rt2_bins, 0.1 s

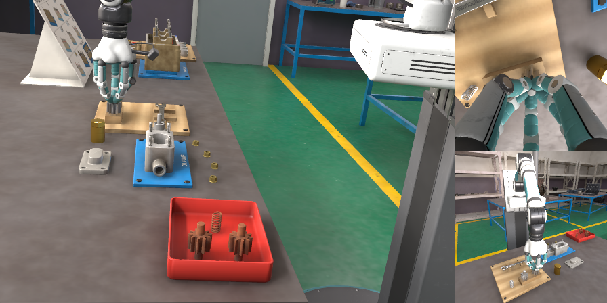R 725 -73 77, 0 0 -100, 86 52 0, 6, tips 0 -11 147, 11 -3 147, 7 9 146, -6 8 147, -10 -3 147. Camera 346 1198 441, 6 -94 -35, -99 -10 9

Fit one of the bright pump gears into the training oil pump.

0 128 128 133 128 128 128 251 128 128 128 128 128 128 128 128 128 128 128 128 128 128 128
